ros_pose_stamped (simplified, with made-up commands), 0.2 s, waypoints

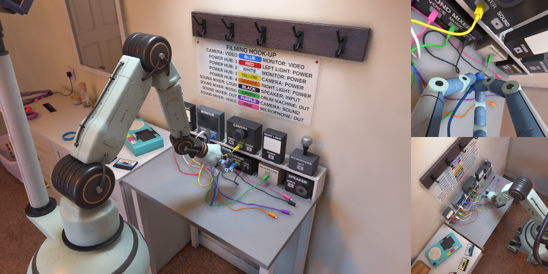R 537 -74 139, 70 -32 -64, -10 -93 36, 6, tips 0 -15 146, -1 -1 138, -14 9 147. Base. Camera -289 -666 863, 65 56 -51, 64 -77 -4
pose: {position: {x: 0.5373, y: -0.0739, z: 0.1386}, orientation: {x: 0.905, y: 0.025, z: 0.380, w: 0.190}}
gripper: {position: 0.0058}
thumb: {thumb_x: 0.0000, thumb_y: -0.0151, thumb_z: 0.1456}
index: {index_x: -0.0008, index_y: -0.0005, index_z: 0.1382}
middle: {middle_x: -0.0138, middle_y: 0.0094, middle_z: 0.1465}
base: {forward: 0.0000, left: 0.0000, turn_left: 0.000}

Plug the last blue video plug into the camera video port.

pose: {position: {x: 0.5602, y: -0.0386, z: 0.1516}, orientation: {x: 0.900, y: 0.096, z: 0.395, w: 0.155}}
gripper: {position: 0.0000}
thumb: {thumb_x: 0.0000, thumb_y: 0.0049, thumb_z: 0.1341}
index: {index_x: -0.0078, index_y: -0.0050, index_z: 0.1327}
middle: {middle_x: 0.0081, middle_y: -0.0111, middle_z: 0.1285}
base: {forward: -0.0001, left: 0.0000, turn_left: 0.000}
